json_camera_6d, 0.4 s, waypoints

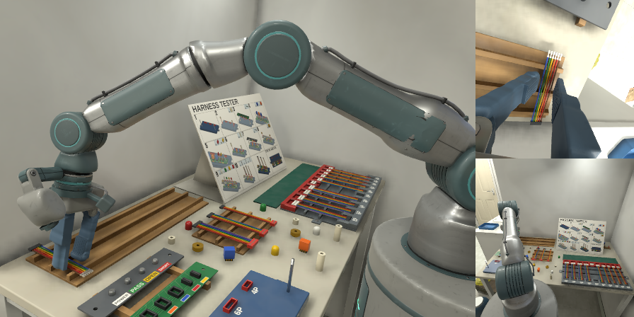R -332 194 710, -18 98 12, -45 3 -89, 28. Base. Camera 466, 8 -95 -31
{"arm": {"position": [-0.332, 0.194, 0.710], "rotation": [0.873, 0.219, -0.436, -0.452, 0.026, -0.891], "gripper": 0.028}, "base": [0.000, 0.000, 0.000]}

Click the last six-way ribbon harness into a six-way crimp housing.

{"arm": {"position": [-0.333, 0.204, 0.713], "rotation": [0.869, 0.219, -0.444, -0.459, 0.017, -0.888], "gripper": 0.013}, "base": [0.000, 0.000, 0.000]}
